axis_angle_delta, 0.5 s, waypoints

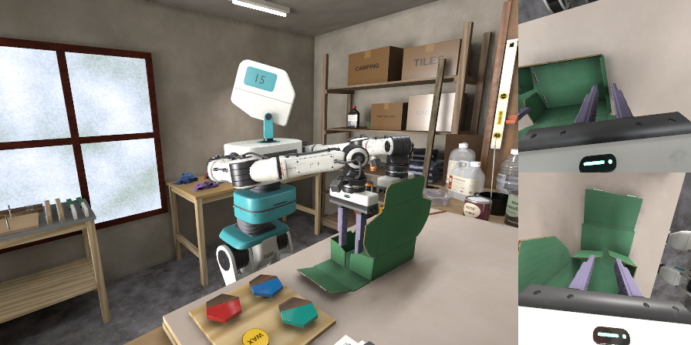R 559 -128 117, 0 0 -100, -99 11 0, 45. L 583 78 128, 0 2 -100, 12 99 2, 29. Base. Camera 956 -791 502, -75 62 -22, 64 77 -3

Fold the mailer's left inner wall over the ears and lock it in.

right position: 0.1 -0.1 -0.7; rotation: -0.21 -0.74 -0.64 0.5; gripper: 4.6
left position: -0.1 -2.1 -1.7; rotation: -0.46 0.85 -0.26 0.5
base: 0.0 0.0 0.0
